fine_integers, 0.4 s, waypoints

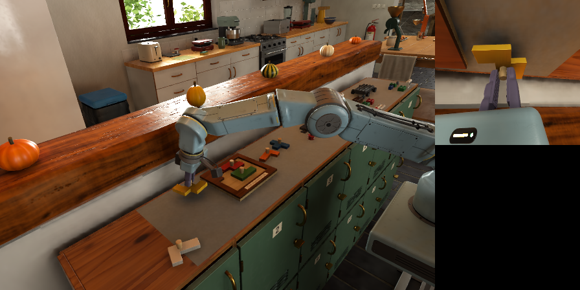R 621 483 60, 19 9 -98, -40 92 1, 14. Camera 55 873 541, 65 -60 -47, -70 -71 -6
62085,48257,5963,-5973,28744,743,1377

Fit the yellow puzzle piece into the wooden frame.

60976,44914,8903,1867,29272,-64,1006
